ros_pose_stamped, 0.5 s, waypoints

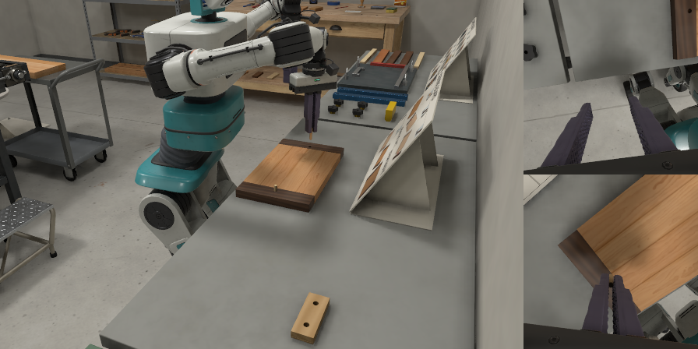R 355 40 95, 0 0 -100, -81 -59 0, 7. L 245 270 179, 0 0 -100, -16 -99 0, 54. Base. Camera 526 -1180 602, -23 85 -48, 97 25 -2
right_pose: {position: {x: 0.3551, y: 0.0397, z: 0.0949}, orientation: {x: 0.891, y: -0.455, z: 0.000, w: 0.002}}
right_gripper: {position: 0.0066}
left_pose: {position: {x: 0.2453, y: 0.2696, z: 0.1787}, orientation: {x: 0.997, y: -0.080, z: 0.001, w: 0.000}}
left_gripper: {position: 0.0545}
base: {forward: 0.0000, left: 0.0000, turn_left: 0.000}

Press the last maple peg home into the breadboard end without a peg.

right_pose: {position: {x: 0.3520, y: 0.0596, z: 0.0769}, orientation: {x: 0.891, y: -0.454, z: 0.000, w: 0.000}}
right_gripper: {position: 0.0000}
left_pose: {position: {x: 0.2462, y: 0.2692, z: 0.1782}, orientation: {x: 0.997, y: -0.079, z: 0.002, w: 0.006}}
